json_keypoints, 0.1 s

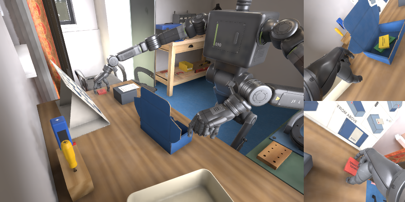R 578 -538 14, 0 0 -100, 99 -11 0, 49, tips 15 3 124, 15 91 125, 6 43 74, -10 41 66, -21 40 59. L 485 239 137, 12 -7 -99, -84 53 -14, 47, tips 15 -5 125, 15 -89 125, 7 -44 74, -10 -41 66, -22 -40 59. Base. Camera 897 515 553, -50 -70 -51, -82 58 0
{"right": {"points": [578.5, -538.3, 133.9, 544.0, -534.2, 13.9, 612.9, -542.0, 13.8], "thumb": [15.3, 2.9, 124.4], "index": [15.3, 91.0, 125.2], "middle": [6.5, 43.4, 74.3], "ring": [-10.3, 40.6, 66.2], "little": [-21.3, 39.5, 59.1]}, "left": {"points": [471.0, 247.6, 256.0, 457.0, 256.5, 132.6, 513.0, 221.3, 141.8], "thumb": [14.6, -4.7, 124.5], "index": [14.8, -89.0, 125.4], "middle": [6.6, -43.9, 74.0], "ring": [-9.6, -40.5, 65.7], "little": [-21.6, -39.6, 59.2]}, "base": [0.0, 0.0, 0.000]}

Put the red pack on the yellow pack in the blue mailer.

{"right": {"points": [578.6, -538.1, 133.9, 546.9, -534.5, 13.9, 610.0, -541.5, 13.8], "thumb": [15.3, 7.9, 124.4], "index": [15.2, 85.0, 125.2], "middle": [6.5, 43.4, 74.4], "ring": [-10.3, 40.7, 65.8], "little": [-21.0, 39.5, 59.1]}, "left": {"points": [470.8, 247.5, 256.1, 456.8, 256.4, 132.6, 512.8, 221.2, 141.8], "thumb": [14.5, -4.2, 124.6], "index": [14.8, -89.7, 125.4], "middle": [6.6, -43.8, 73.4], "ring": [-9.6, -40.3, 65.1], "little": [-21.4, -39.5, 58.5]}}
